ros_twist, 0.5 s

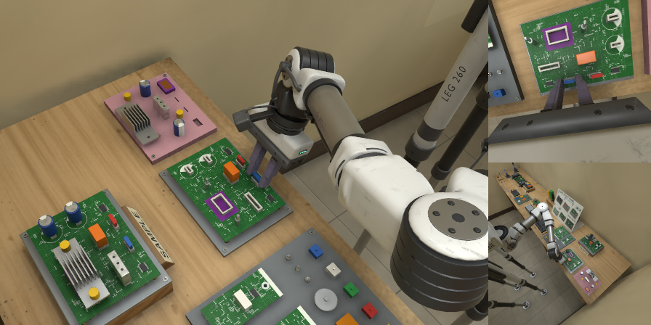R 516 -263 36, 31 -1 -95, -4 -100 0, 24. Base. Camera 902 83 758, -42 -42 -80, -77 64 7

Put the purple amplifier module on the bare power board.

twist: {linear: {x: -0.002, y: -0.112, z: 0.070}, angular: {x: 0.00, y: 0.00, z: 0.00}}
gripper: {position: 0.043}
cmd_vel: {linear: {x: 0.000, y: 0.000}, angular: {z: 0.000}}
